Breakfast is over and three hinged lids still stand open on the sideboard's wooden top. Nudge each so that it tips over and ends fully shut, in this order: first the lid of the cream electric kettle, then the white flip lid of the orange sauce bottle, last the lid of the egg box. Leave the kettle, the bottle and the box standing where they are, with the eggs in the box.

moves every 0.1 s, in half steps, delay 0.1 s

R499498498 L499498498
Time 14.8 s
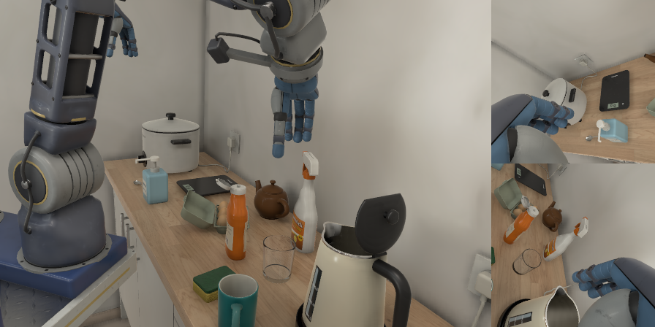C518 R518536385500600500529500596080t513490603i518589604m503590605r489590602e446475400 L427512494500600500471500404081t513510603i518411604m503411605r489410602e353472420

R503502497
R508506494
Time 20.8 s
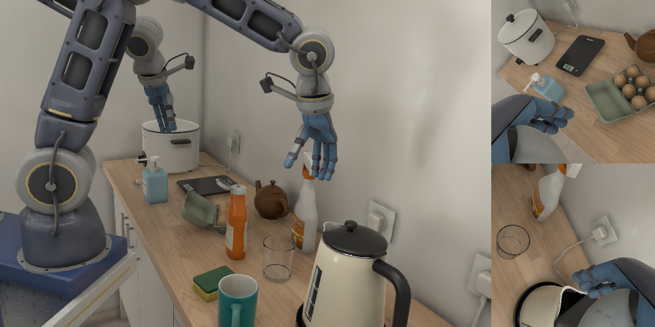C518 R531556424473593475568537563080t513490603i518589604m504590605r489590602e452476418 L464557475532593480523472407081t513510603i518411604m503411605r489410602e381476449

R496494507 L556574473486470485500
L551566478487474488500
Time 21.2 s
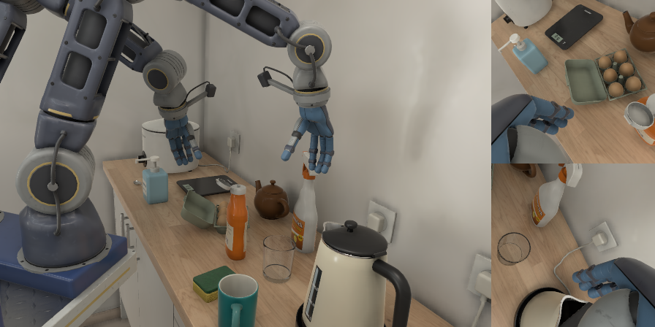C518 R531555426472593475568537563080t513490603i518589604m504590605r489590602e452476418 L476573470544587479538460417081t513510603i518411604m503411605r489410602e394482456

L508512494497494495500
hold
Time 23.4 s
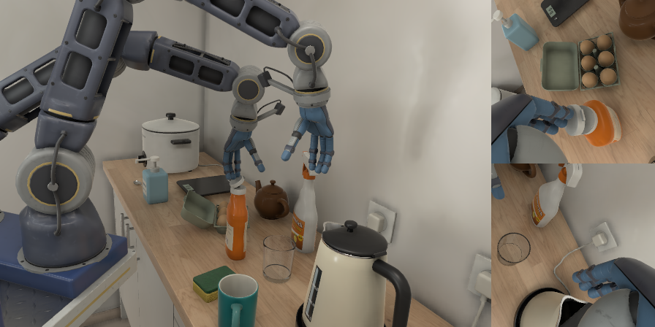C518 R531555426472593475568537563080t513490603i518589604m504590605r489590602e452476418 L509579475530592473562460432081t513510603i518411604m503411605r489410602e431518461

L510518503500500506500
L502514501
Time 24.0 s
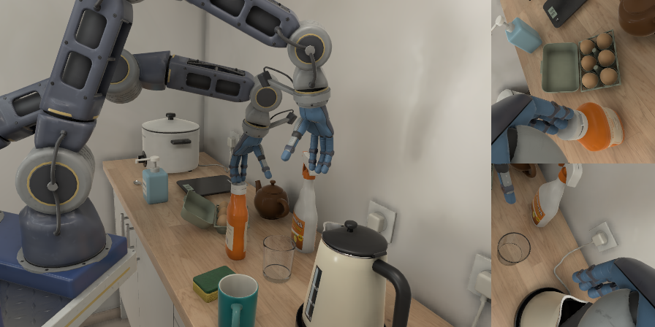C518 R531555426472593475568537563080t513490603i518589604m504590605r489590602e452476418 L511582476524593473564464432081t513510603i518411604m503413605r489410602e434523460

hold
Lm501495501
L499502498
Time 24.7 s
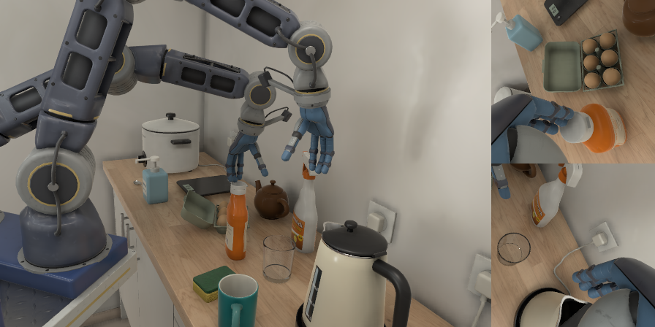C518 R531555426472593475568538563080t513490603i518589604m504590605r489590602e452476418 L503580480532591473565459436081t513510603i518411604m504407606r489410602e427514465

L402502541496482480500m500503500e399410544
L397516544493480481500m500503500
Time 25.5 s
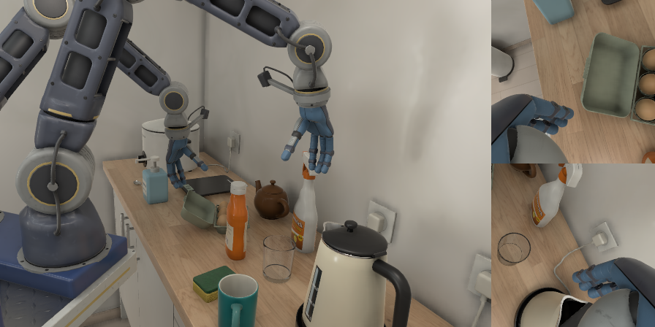C518 R531555426472593475568538563080t513490603i518589604m504590605r489590602e452476418 L466594499562576480565436459081t513510603i518411604m504410606r489410602e392491477

L442566539497482482500e476514537
L460558530498486487500e491518531
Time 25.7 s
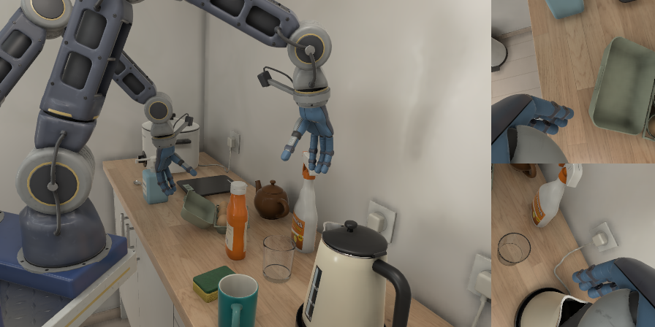C518 R531555426472593475568538563080t513490603i518589604m504590605r489590602e452476418 L460601504568572483564431465081t513510603i518411604m504410606r489410602e390493481

L477542520497490491500
L491522510
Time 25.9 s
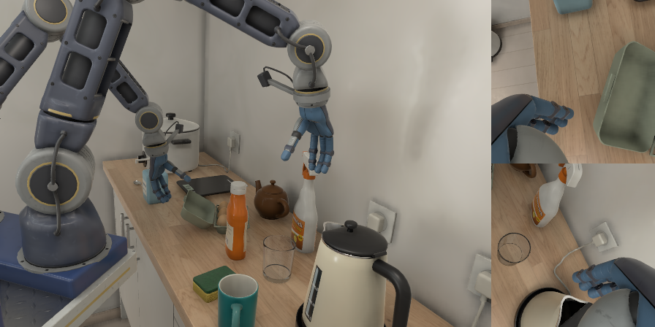C518 R531555426472593475568537563080t513490603i518589604m504590605r489590602e452476418 L458606506571569485562429468081t513510603i518411604m504410606r489410602e389495483

L495506503501498498500
L499500498
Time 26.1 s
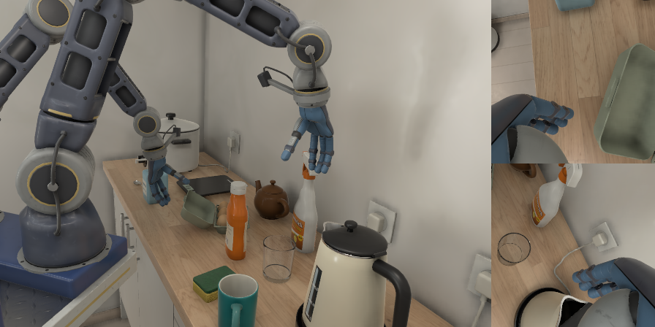C518 R531555426472593475568537563080t513490603i518589604m504590605r489590602e452476418 L457607507572568486562428468081t513510603i518411604m504410606r489410602e389495484

hold
hold
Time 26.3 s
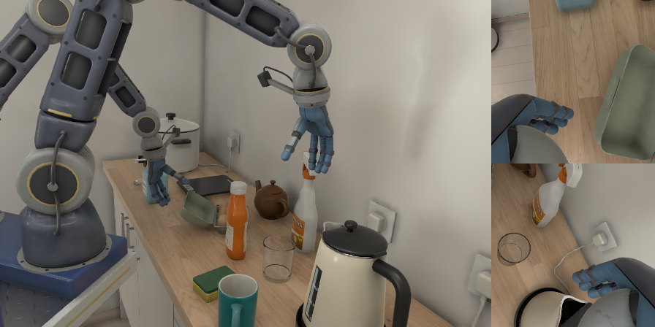C518 R531555426472593475568537563080t513490603i518589604m504590605r489590602e452476418 L457607507572568486562428468081t513510603i518411604m504410606r489410602e390495484

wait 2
L499496498
hold
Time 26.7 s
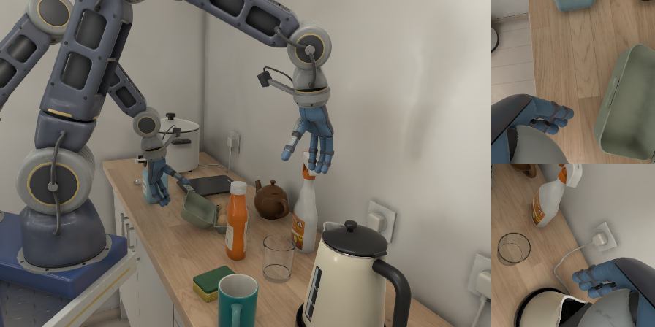C518 R531555426472593475568537563080t513490603i518589604m504590605r489590602e452476418 L458607507572568486562428468081t513510603i518411604m504410606r489410602e390495484

hold
L498500499
L497514503499496498500
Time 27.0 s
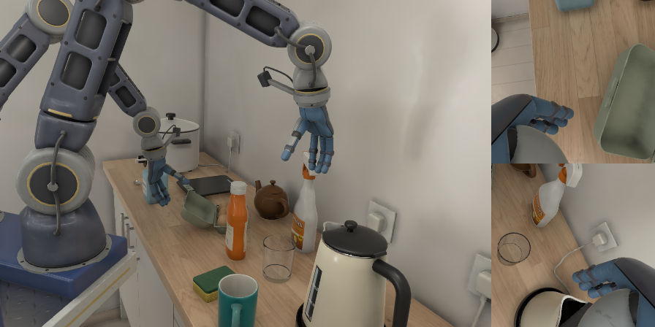C518 R531555426472593475568537563080t513490603i518589604m504590605r489590602e452476418 L458607507572568486562428468081t513510603i518411604m504410606r489410602e390495484

L499534510498492493500
L510556514496486486500
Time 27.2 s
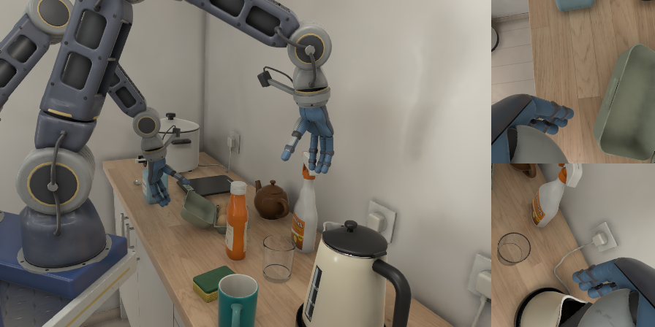C518 R531555426472593475568537563080t513490603i518589604m504590605r489590602e452476418 L457609507573567487562427470081t513510603i518411604m504410606r489410602e391497485

L524566516496484484500
L533554510497488489500
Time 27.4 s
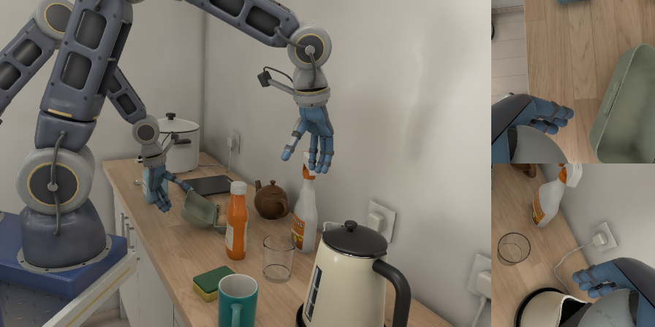C518 R531555426472593475568537563080t513490603i518589604m504590605r489590602e452476418 L459615509577563490559423474081t513510603i518411604m504410606r489410602e395502488

L534530504500494494500
L531496501
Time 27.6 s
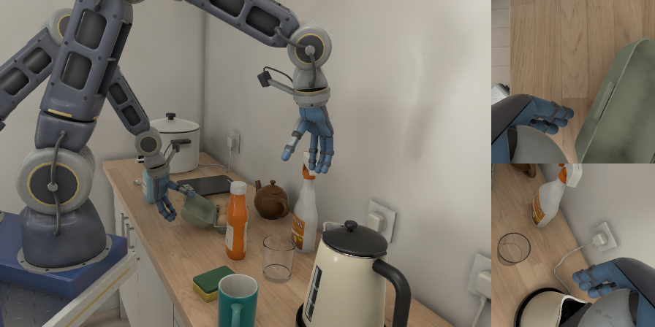C518 R531555426472593475568537563080t513490603i518589604m504590605r489590602e452476418 L464621511580560492557421477081t513510603i518411604m504410606r489410602e399506489

L525470499
L521448498
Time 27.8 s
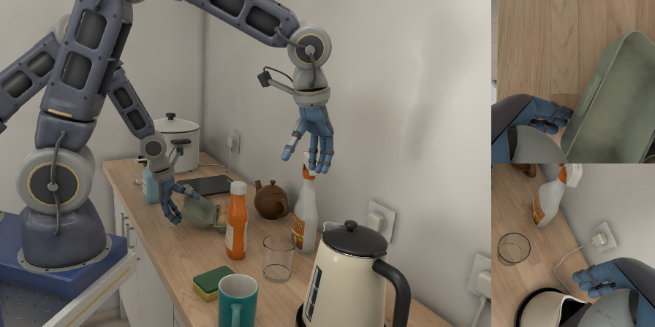C518 R531555426472593475568537563080t513490603i518589604m504590605r489590602e452476418 L467618511580560493557421477081t513510603i518411604m504410606r489410602e399505488

L523436499499500502500
L540428500500500506500
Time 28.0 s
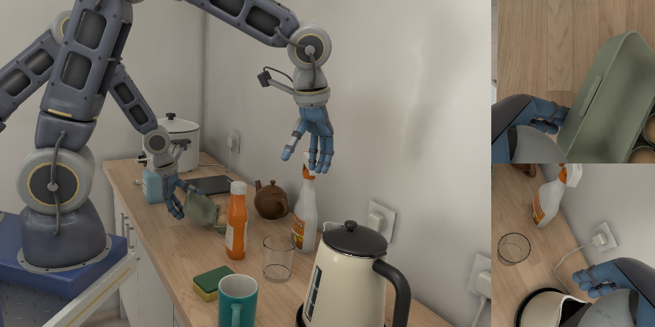C518 R531555426472593475568537563080t513490603i518589604m504590605r489590602e452476418 L470612511580560493557421477081t513510603i518411604m504410606r489410602e397502487

L558428501499500510500
L580438499500500515500
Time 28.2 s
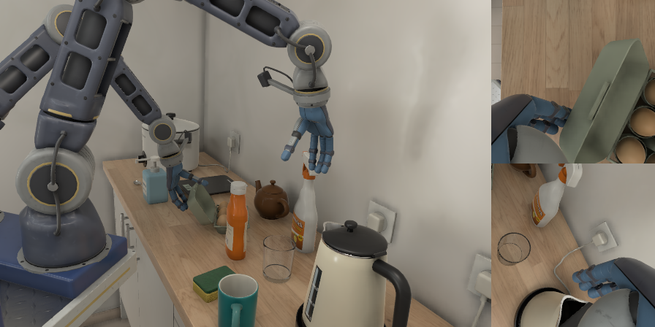C518 R531555426472593475568537563080t513490603i518589604m504590605r489590602e452476418 L474606511578562492559423477081t513510603i518411604m504410606r489410602e399501485

L592456501499500516500
L601478499500500515500
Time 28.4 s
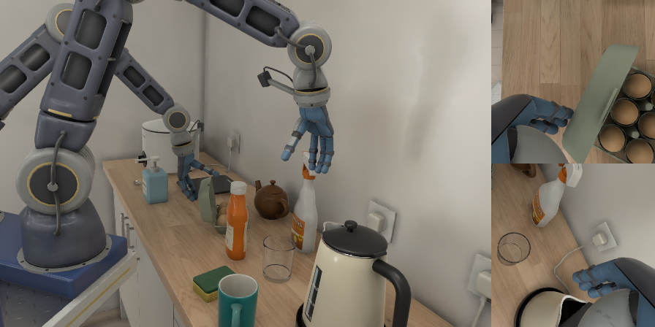C518 R531555426472593475568537563080t513490603i518589604m504590605r489590602e452476418 L483600511574567492564426478081t513510603i518411604m504410606r489410602e405504483

L600500501500500515500
L598524501500500513500
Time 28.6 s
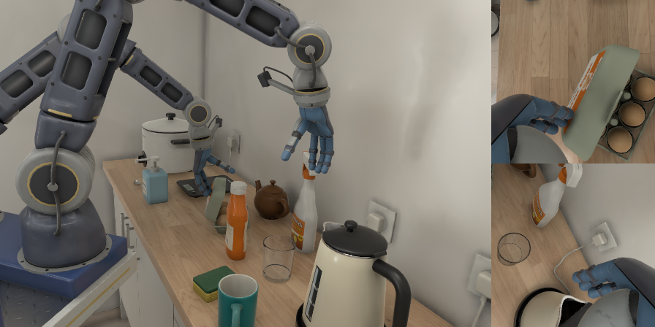C518 R531555426472593475568537563080t513490603i518589604m504590605r489590602e451476418 L494599511570571492568430478081t513510603i518411604m504410606r489410602e414512482

L590538500501500511500
L565542501
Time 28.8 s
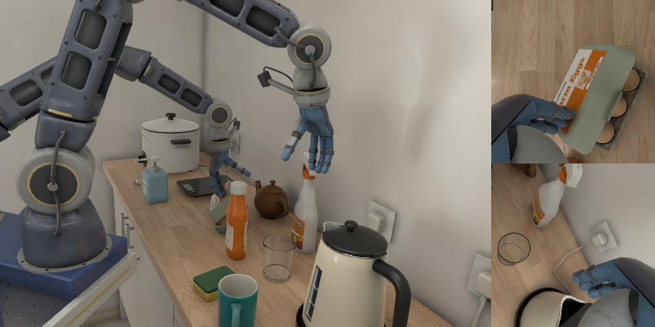C518 R531555426472593475568537563080t513490603i518589604m504590605r489590602e451476418 L504603511566574491571434478081t513510603i518411604m504410606r489410602e423523481

L539538501501500502500
L518528503
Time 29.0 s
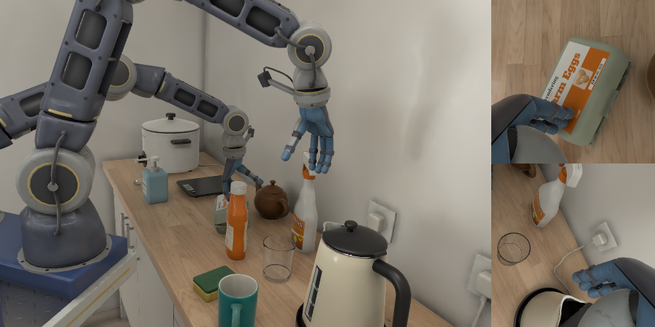C518 R531555426472593475568537563080t513490603i518589604m504590605r489590602e451476418 L511609512565576492573435478081t513510603i518411604m504410606r489410602e427531480

L508516500
L502504501
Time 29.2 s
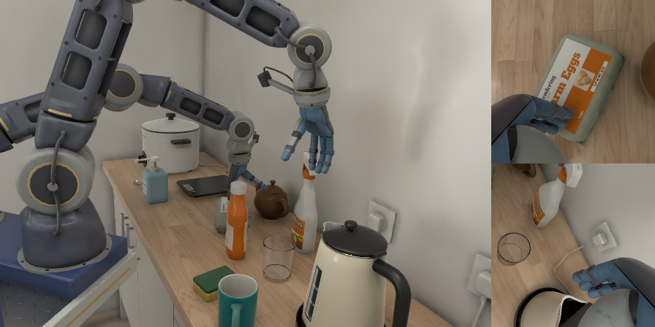C518 R531555426472593475568537563080t513490603i518589604m504590605r489590602e452476418 L512611512564576492573436478081t513510603i518411604m504410606r489410602e429533480

hold
hold
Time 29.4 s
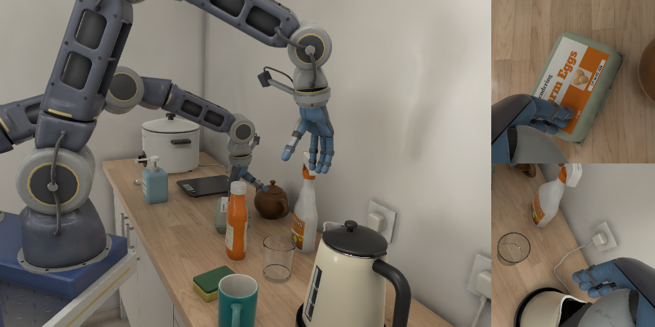C518 R531555426472593475568537563080t513490603i518589604m504590605r489590602e452476418 L512611512565576492573435478081t513510603i518411604m504410606r489410602e429534480

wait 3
L496496499
hold
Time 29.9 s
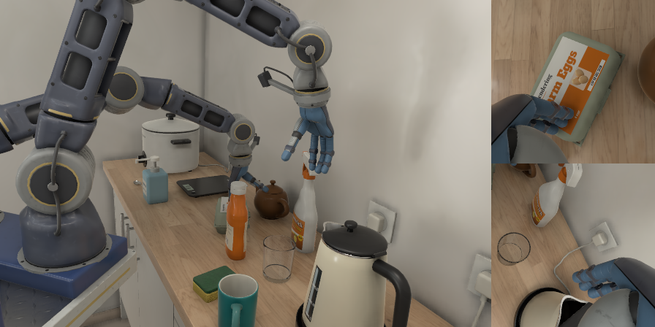C518 R531555426472593475568537563080t513490603i518589604m504590605r489590602e452476418 L512611512565576492573435478081t513510603i518411604m504410606r489410602e429533480

hold
hold
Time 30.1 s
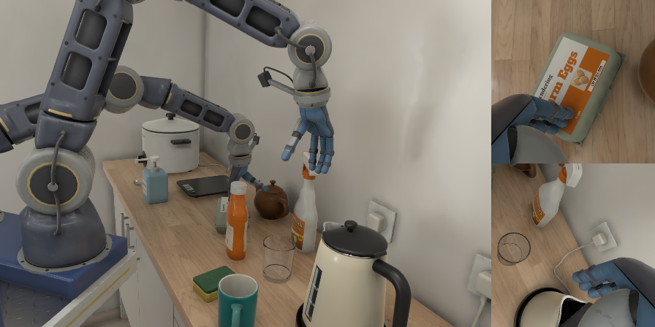C518 R531555426472593475568537563080t513490603i518589604m504590605r489590602e452476418 L512611512565576492573435478081t513510603i518411604m504410606r489410602e429533480

L496490499
L494476500
L485448502
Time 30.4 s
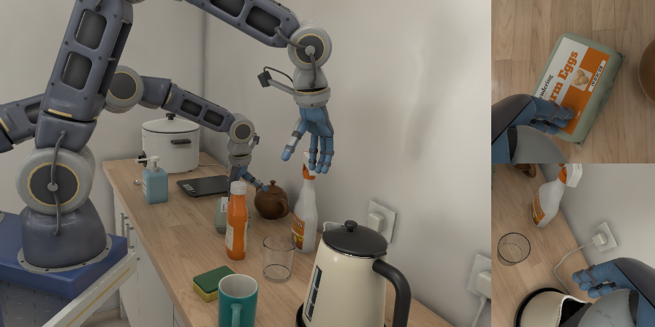C518 R531555426472593475568537563080t513490603i518589604m504590605r489590602e452476418 L512609512565576492573435478081t513510603i518411604m504410606r489410602e428532480

L474426503
L457416504e455430509
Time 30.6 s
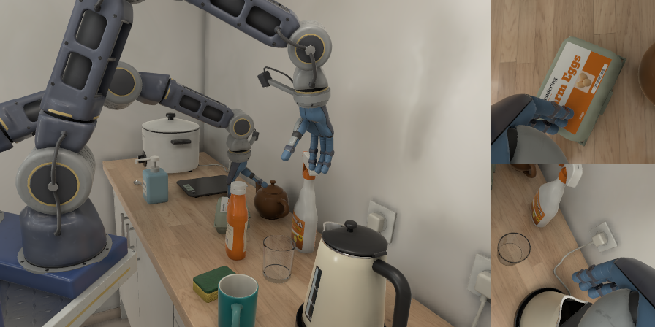C518 R531555426472593475568538563080t513490603i518589604m504590605r489590602e452476418 L510604513565576492573435478081t513510603i518411604m504410606r489410602e425526480

L442420505
L433428509
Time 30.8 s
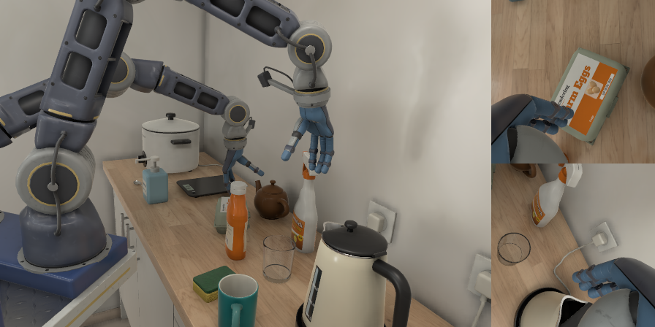C518 R531555426472593475568538563080t513490603i518589604m504590605r489590602e452476418 L505595513565576492573435478081t513510603i518411604m504410606r489410602e419517481

L433442507
L448460505
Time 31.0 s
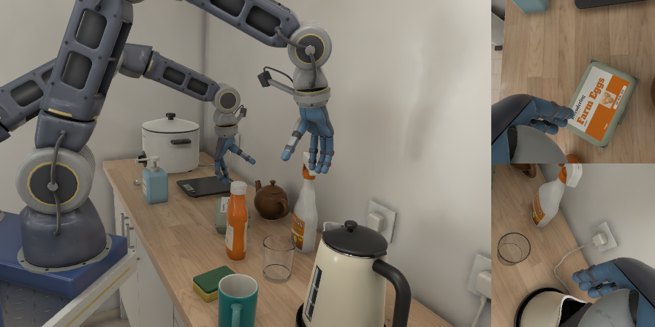C518 R531555426472593475568538563080t513490603i518589604m504590605r489590602e452476418 L498588514565576492573435478081t513510603i518411604m504410606r489410602e413510481

L466474502
L484488499
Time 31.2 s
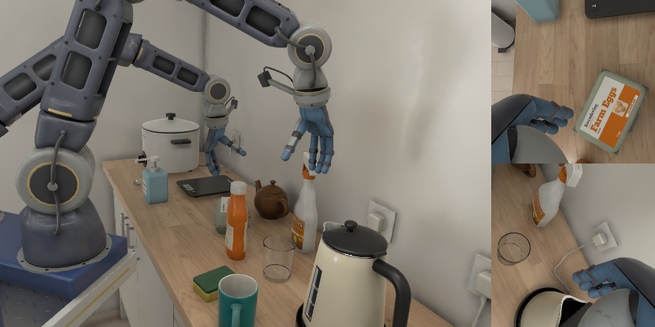C518 R531555426472593475568538563080t513490603i518589604m504590605r489590602e452476418 L493584515565576492573435478081t513510603i518411604m504410606r489410602e410506480

hold
L499498498
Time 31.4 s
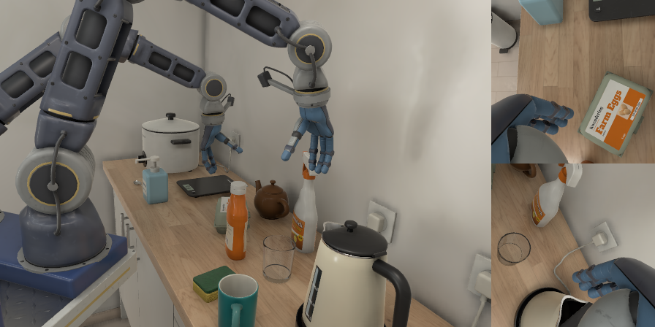C518 R531555426472593475568537563080t513490603i518589604m504590605r489590602e452476418 L492584515565576492573435478081t513510603i518411604m504410606r489410602e409506480

hold
hold
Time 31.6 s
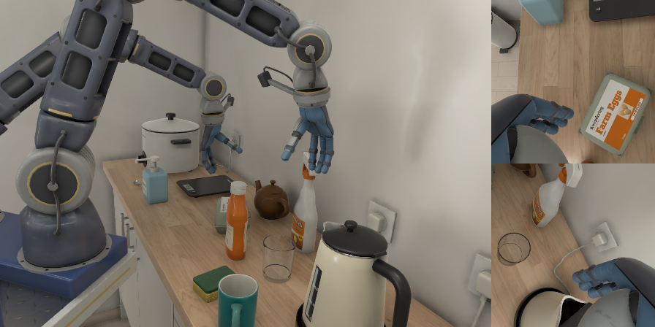C518 R531555426472593475568537563080t513490603i518589604m504590605r489590602e452476418 L492584515565576492573435478081t513510603i518411604m504410606r489410602e409506480

L498498499
hold
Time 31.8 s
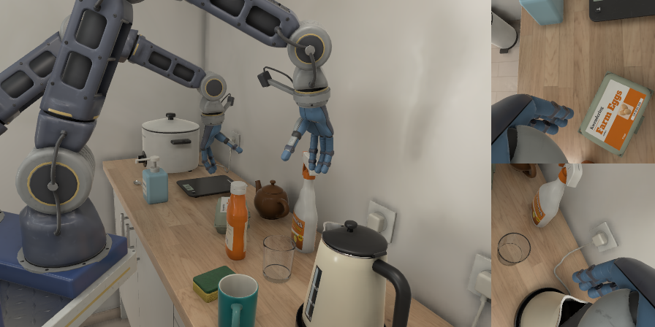C518 R531555426472593475568537563080t513490603i518589604m504590605r489590602e452476418 L492584515565576492573435478081t513510603i518411604m504410606r489410602e409506480

hold
hold
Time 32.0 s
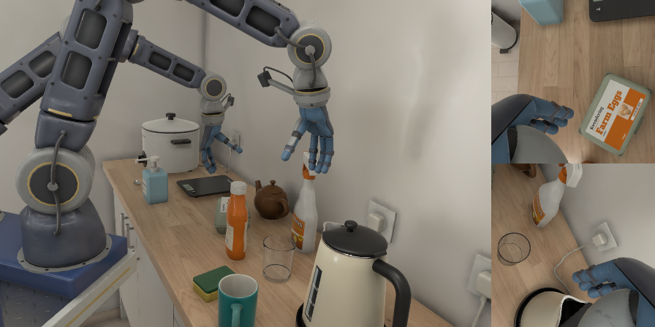C518 R531555426472593475568537563080t513490603i518589604m504590605r489590602e452476418 L492584515565576492573435478081t513510603i518411604m504410606r489410602e409506480

hold
hold
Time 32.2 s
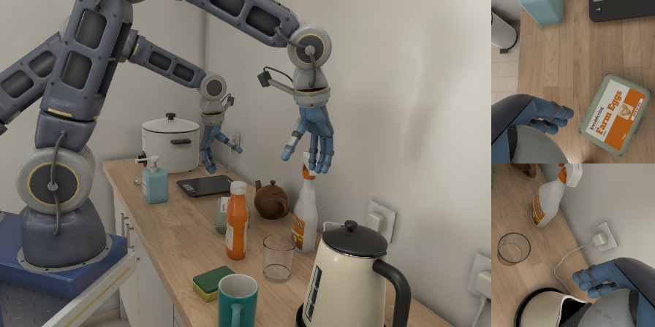C518 R531555426472593475568537563080t513490603i518589604m504590605r489590602e452476418 L492584515565576492573435478081t513510603i518411604m504410606r489410602e409506480

done
